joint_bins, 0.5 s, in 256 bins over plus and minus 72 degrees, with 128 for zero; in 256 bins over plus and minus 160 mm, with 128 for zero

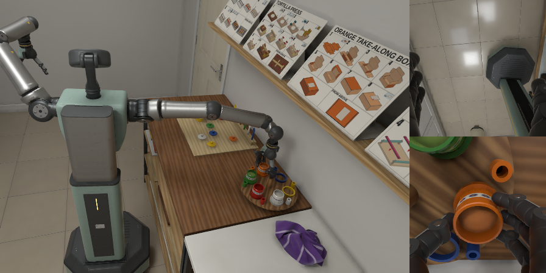R joints 43 110 -120 29 -46 71 19, -103 -888 82, 2 1 -100, 96 27 2, 48, tips 0 -33 145, 23 25 147, 0 33 146, -23 22 146. L joints -18 147 21 88 -83 53 -159, 490 413 319, 0 0 -100, 0 -100 0, 126, tips 0 76 145, 23 -74 147, 0 -74 147, -23 -74 147. Torso joints 686. Base. Camera -1219 -258 1104, 79 -19 -58, -15 -98 12

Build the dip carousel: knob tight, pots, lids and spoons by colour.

125 148 146 163 125 105 96 68 128 132 127 128 126 127 128 126 128 128 125 127 128 128 128 128 128 128 128 255 128 128 128 128 128 128 128 128 128 128 128 128 128 128 128 128
